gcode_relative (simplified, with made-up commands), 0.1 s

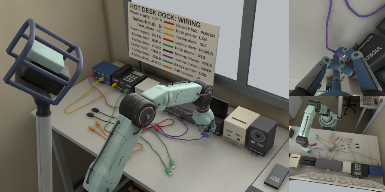R 586 -80 48, 7 -4 -100, 100 -3 7, 19, tips 0 28 102, 12 4 148, -11 4 148. Base. Camera -501 -759 1179, 59 56 -58, 65 -76 -7

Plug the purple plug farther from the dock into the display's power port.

G91 G1 X8.6 Y0.6 Z-0.6 A0.0 B0.0 C0.0 S16.5
